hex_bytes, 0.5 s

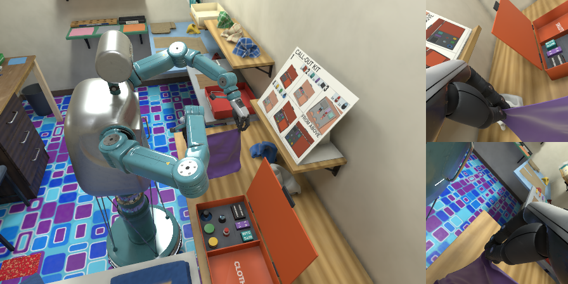R -114 755 881, 0 100 3, -30 -3 95, 0, tips 16 46 124, 21 54 126, 4 45 123. L 121 755 935, 3 99 -13, -63 11 77, 0, tips 11 -44 123, 21 -48 125, 2 -49 127. Base. Camera 1012, 0 66 75, 100 0 0

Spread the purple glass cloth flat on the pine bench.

7CEABB94784C807809FFF8008008008008008008008008006B6AA08D37FC7F082EFFF800800800800800800800800800800800800
